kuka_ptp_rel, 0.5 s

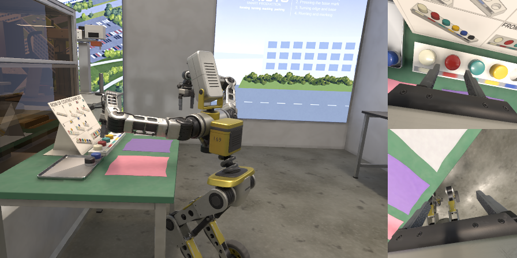R joints 149 44 -117 106 -47 97 -126, 352 -197 204, 0 0 -100, 0 -100 0, 110. L joints 101 54 -83 89 86 -103 70, 502 331 88, 14 12 -98, 60 -80 -1, 59. Torso joints 221. Base. Camera -725 1208 460, 57 -79 -22, -81 -59 5

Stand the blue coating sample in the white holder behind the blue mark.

L: PTP_REL {A1 0.01, A2 13.75, A3 1.32, A4 10.08, A5 -0.98, A6 -4.38, A7 14.03}
L: GRIP(61.3)
